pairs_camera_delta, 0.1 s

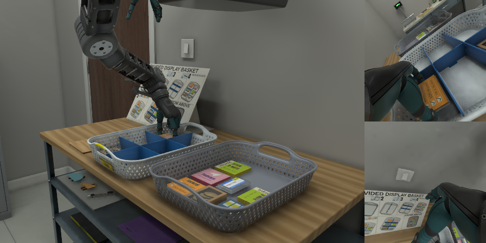R -154 -413 1229, -8 95 30, 99 3 16, 96, tips 15 -12 123, 21 106 124, 4 106 125, -13 107 122. L -53 52 1119, 0 97 24, -66 -18 73, 50, tips 15 -2 125, 15 -90 126, 6 -44 63, -10 -43 56. Base. Camera 367, 0 -97 -25

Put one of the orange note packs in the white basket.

R: position x=+0 y=+0 z=+0 | L: position x=+0 y=+15 z=+4 rotation rx=+0.3 ry=+0.0 rz=+0.1 grip=-15 thumb thumb_x=+0 thumb_y=-14 thumb_z=+1 index index_x=+1 index_y=+14 index_z=+1 middle middle_x=+0 middle_y=+0 middle_z=+0 ring ring_x=+0 ring_y=+0 ring_z=+0 | base forward=+0 left=+0 turn_left=+0.0
